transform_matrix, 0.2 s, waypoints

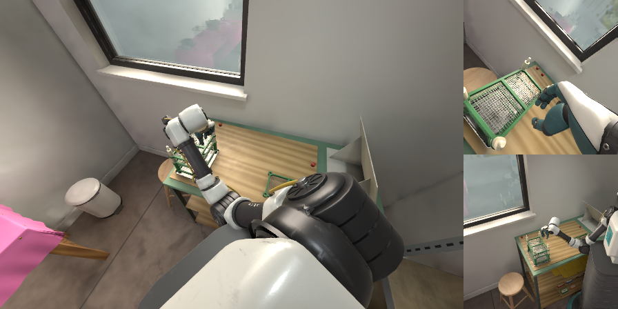R 502 -270 250, 0 3 -100, 74 -67 -2, 25, tips 15 27 125, 24 66 125, 7 67 126, -10 40 66, -21 39 59. Base. Head -40 52. Camera 44 -59 754, 48 -40 -78, -64 -77 -1
matrix: 0.673 0.740 0.002 0.502 0.739 -0.672 0.035 -0.270 0.027 -0.022 -0.999 0.250; gripper: 0.025; thumb: 0.015 0.027 0.125; index: 0.024 0.066 0.125; middle: 0.007 0.067 0.126; ring: -0.010 0.040 0.066; little: -0.021 0.039 0.059
base: 0.000 0.000 0.000
head: -0.699 0.899

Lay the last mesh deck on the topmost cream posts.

matrix: 0.673 0.740 -0.001 0.505 0.739 -0.672 0.031 -0.265 0.022 -0.022 -1.000 0.249; ring: -0.010 0.040 0.065
base: 0.024 0.035 -0.087
head: -0.698 0.899
